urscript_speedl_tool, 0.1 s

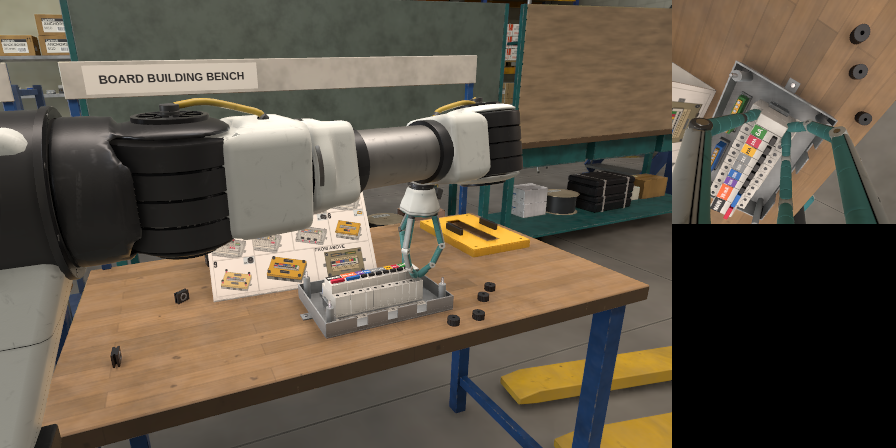R 170 428 956, -3 100 4, 35 5 -93, 29, tips 0 -45 201, 6 7 199, -5 7 199. Base. Camera 497, -1 30 95, 100 3 0

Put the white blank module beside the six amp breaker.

speedl(in_tool([0.005, -0.002, 0.001, 0.00, 0.00, 0.00]), a=5)
rq_move(235)
set_thumb([0.000, 0.000, 0.000])
set_index([-0.029, -0.048, -0.022])
set_middle([0.019, -0.044, -0.015])
set_base([0.000, 0.000, 0.00])
